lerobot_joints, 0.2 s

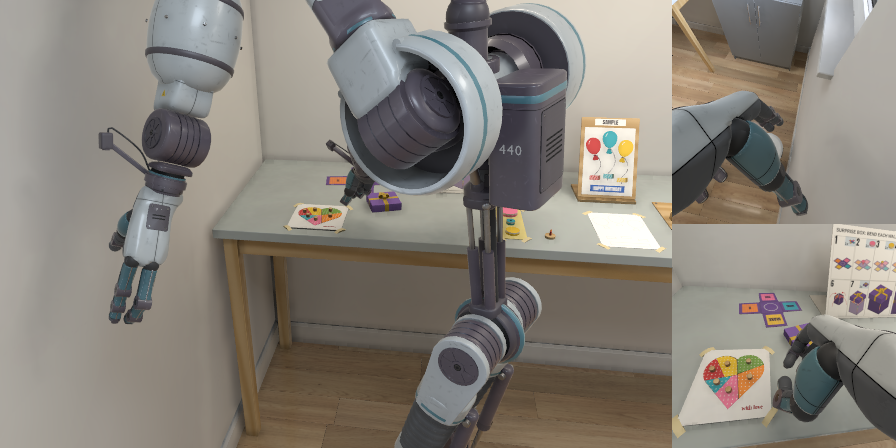R joints 33 54 -57 132 10 -113 147, 488 -285 80, 41 7 -91, 12 -99 -2, 6, tips 25 40 133, 27 78 135, 9 54 93. L joints 146 -7 142 143 147 8 170, 365 513 272, 58 18 -80, 75 -51 42, 119, tips 21 14 152, 30 -130 154, 6 -130 154. Torso joints 568. Base. Camera -440 938 788, 56 -69 -45, -79 -62 -2
{"right_j1.pos": 32.6, "right_j2.pos": 53.5, "right_j3.pos": -56.5, "right_j4.pos": 131.9, "right_j5.pos": 10.2, "right_j6.pos": -112.7, "right_j7.pos": 147.1, "right_grip.pos": 5, "right_thumb_x.pos": 24.6, "right_thumb_y.pos": 39.5, "right_thumb_z.pos": 132.9, "right_index_x.pos": 26.8, "right_index_y.pos": 77.8, "right_index_z.pos": 135.3, "right_middle_x.pos": 8.8, "right_middle_y.pos": 54.2, "right_middle_z.pos": 93.0, "left_j1.pos": 145.9, "left_j2.pos": -7.2, "left_j3.pos": 142.3, "left_j4.pos": 142.5, "left_j5.pos": 147.4, "left_j6.pos": 7.6, "left_j7.pos": 169.6, "left_grip.pos": 100, "left_thumb_x.pos": 21.4, "left_thumb_y.pos": 13.5, "left_thumb_z.pos": 151.9, "left_index_x.pos": 29.9, "left_index_y.pos": -129.6, "left_index_z.pos": 153.6, "left_middle_x.pos": 5.8, "left_middle_y.pos": -130.1, "left_middle_z.pos": 154.5, "t1.pos": 568.4, "forward.pos": 0.0, "left.pos": 0.0, "turn_left.pos": 0.0}

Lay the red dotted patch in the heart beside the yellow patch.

{"done": true}
